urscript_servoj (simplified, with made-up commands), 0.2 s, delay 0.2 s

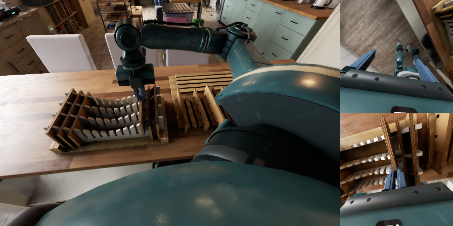R joints 85 58 -79 115 91 -97 96, 412 -242 136, 0 1 -100, -63 -78 -1, 7. L joints 125 62 -90 123 121 -106 65, 318 243 295, 0 0 -100, 0 -100 0, 110. Torso joints 456. Base. Head -46 49. Camera 84 -56 466, 46 -47 -75, -72 -70 0
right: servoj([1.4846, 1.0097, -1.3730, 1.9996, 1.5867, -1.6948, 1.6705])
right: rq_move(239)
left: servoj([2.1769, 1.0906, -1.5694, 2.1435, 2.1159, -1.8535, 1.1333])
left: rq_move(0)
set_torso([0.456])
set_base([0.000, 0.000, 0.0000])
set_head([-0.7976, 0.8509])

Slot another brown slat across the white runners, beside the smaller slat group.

right: servoj([1.4315, 1.0138, -1.3957, 2.0049, 1.5329, -1.6443, 1.6665])
right: rq_move(255)
set_base([0.000, 0.000, -0.0001])
